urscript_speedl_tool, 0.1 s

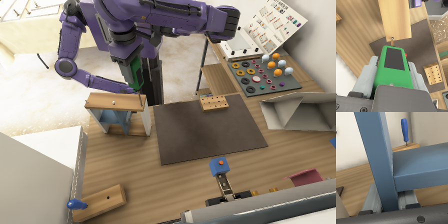R -235 698 412, -8 0 -100, -100 0 8, 20. L -119 363 399, 0 100 -2, 43 2 90, 46. Base. Camera 799, -1 83 56, 100 2 0

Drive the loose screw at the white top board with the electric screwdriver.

speedl(in_tool([0.000, 0.000, 0.000, 0.00, 0.00, 0.00]), a=5) # right
rq_move(255) # right
speedl(in_tool([-0.001, 0.000, 0.004, 0.00, 0.00, 0.00]), a=5) # left
rq_move(158) # left
set_base([0.000, 0.000, 0.00])
